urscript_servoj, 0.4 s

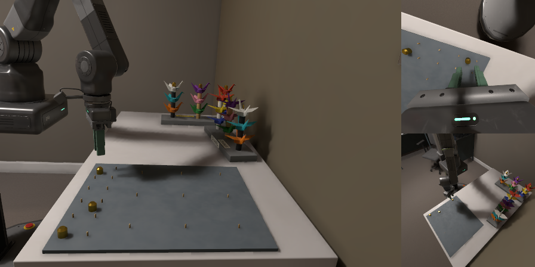R joints 31 50 101 0 29 -55, 394 -277 84, 1 0 -100, -41 91 0, 29. Torso joints 529. Base. Camera 598 -1026 381, 9 95 -31, 99 -7 7
servoj([0.5421, 0.8644, 1.7683, 0.0053, 0.5020, -0.9669])
rq_move(188)
set_torso([0.529])
set_base([0.000, 0.000, 0.0000])

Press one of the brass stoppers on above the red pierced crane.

servoj([0.5440, 0.8896, 1.7627, 0.0080, 0.4863, -1.1355])
set_base([0.000, 0.000, 0.0001])
